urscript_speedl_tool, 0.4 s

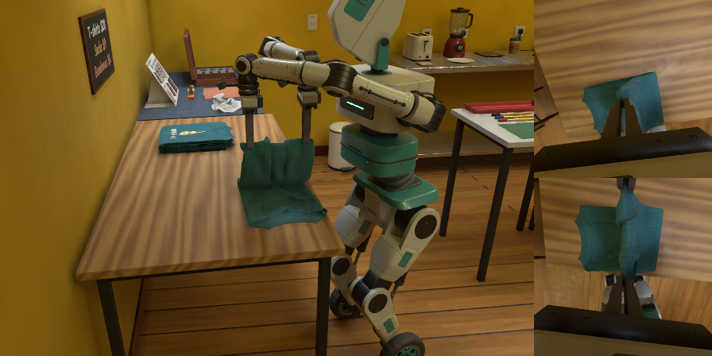R 124 514 1465, 0 100 0, -9 0 100, 6. L -65 515 1426, 0 100 0, -9 0 100, 9. Base. Camera 734, -1 41 91, 100 2 0

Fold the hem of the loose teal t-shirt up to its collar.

speedl(in_tool([0.005, 0.022, 0.002, 0.01, -0.02, 0.07]), a=5) # right
rq_move(240) # right
speedl(in_tool([0.008, 0.036, 0.000, -0.02, -0.01, 0.06]), a=5) # left
rq_move(240) # left
set_base([0.000, 0.000, 0.047])
